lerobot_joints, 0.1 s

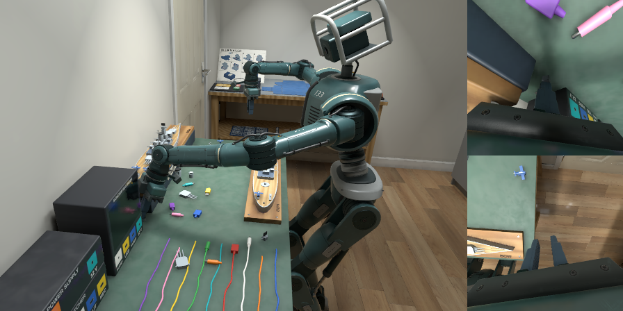R joints 106 79 -100 114 95 -95 17, 379 -379 149, -1 -1 -100, 30 -95 0, 23. L joints 82 36 -94 52 -111 65 -121, 667 382 26, 34 24 -91, -59 81 -1, 0. Torso joints 388. Base. Camera 298 1252 655, 9 -90 -42, -99 -11 3
{"right_j1.pos": 106.1, "right_j2.pos": 79.4, "right_j3.pos": -99.6, "right_j4.pos": 113.8, "right_j5.pos": 95.4, "right_j6.pos": -95.5, "right_j7.pos": 17.1, "right_grip.pos": 21, "left_j1.pos": 81.5, "left_j2.pos": 36.3, "left_j3.pos": -93.8, "left_j4.pos": 52.3, "left_j5.pos": -110.9, "left_j6.pos": 64.5, "left_j7.pos": -121.0, "left_grip.pos": 0, "t1.pos": 388.1, "forward.pos": 0.0, "left.pos": 0.0, "turn_left.pos": 0.0}

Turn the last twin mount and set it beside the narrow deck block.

{"right_j1.pos": 106.1, "right_j2.pos": 79.4, "right_j3.pos": -99.6, "right_j4.pos": 113.8, "right_j5.pos": 95.4, "right_j6.pos": -95.5, "right_j7.pos": 17.1, "right_grip.pos": 21, "left_j1.pos": 81.3, "left_j2.pos": 37.0, "left_j3.pos": -94.0, "left_j4.pos": 53.8, "left_j5.pos": -111.1, "left_j6.pos": 64.6, "left_j7.pos": -120.1, "left_grip.pos": 0, "t1.pos": 387.8, "forward.pos": 0.0, "left.pos": 0.2, "turn_left.pos": 0.0}
